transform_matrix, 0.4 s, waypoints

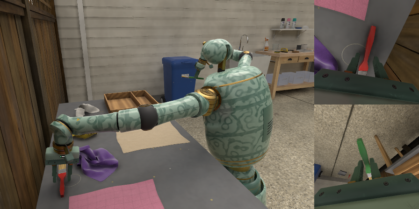R 540 -492 176, 34 5 -94, -15 99 0, 19. L 434 772 24, 10 13 -99, 53 83 16, 38. Base. Camera -272 1114 563, 57 -75 -33, -80 -60 0
right matrix: -0.926 -0.154 0.344 0.540 -0.145 0.988 0.053 -0.492 -0.349 0.000 -0.937 0.176; gripper: 0.019
left matrix: -0.845 0.526 0.096 0.434 0.535 0.835 0.130 0.772 -0.011 0.161 -0.987 0.024; gripper: 0.038
base: 0.000 0.000 0.000

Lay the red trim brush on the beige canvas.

right matrix: -0.926 -0.154 0.345 0.540 -0.145 0.988 0.054 -0.492 -0.349 0.000 -0.937 0.176; gripper: 0.014
left matrix: -0.845 0.525 0.096 0.434 0.534 0.835 0.130 0.772 -0.012 0.161 -0.987 0.014
